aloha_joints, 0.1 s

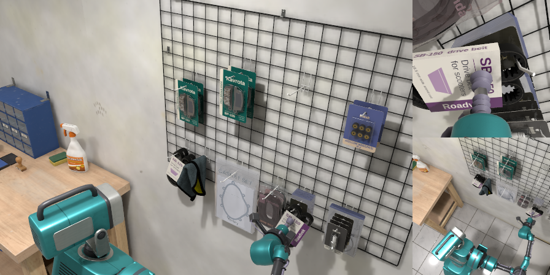R joints 141 88 -102 102 -119 25 -45, 527 -394 1193, 100 3 -7, 7 -21 97, 0. Torso joints 434. Camera -406 -743 2042, 70 52 -49, 60 -80 0
[2.454, 1.528, -1.787, 1.783, -2.078, 0.428, -0.786, 0.00, 0.434]

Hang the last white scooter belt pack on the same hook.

[2.442, 1.500, -1.787, 1.755, -2.092, 0.418, -0.767, 0.00, 0.434]
